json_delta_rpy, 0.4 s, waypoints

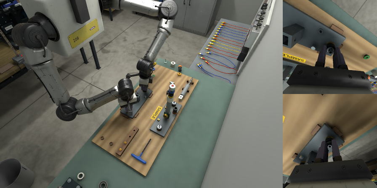R 393 -96 64, -1 0 -100, -60 -80 1, 15. L 396 92 64, 0 0 -100, -32 95 0, 23. Base. Camera 754 -534 865, -33 54 -77, 86 51 -1

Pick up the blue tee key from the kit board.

{"right": {"position": {"x": 0.0, "y": 0.2, "z": -0.1}, "rotation": {"roll": 0.0, "pitch": 0.0, "yaw": 0.1}, "grip": 0.26}, "left": {"position": {"x": -0.5, "y": 0.7, "z": -0.9}, "grip": 0.26}, "base": {"forward": -0.1, "left": -0.1, "turn_left": 0.0}}
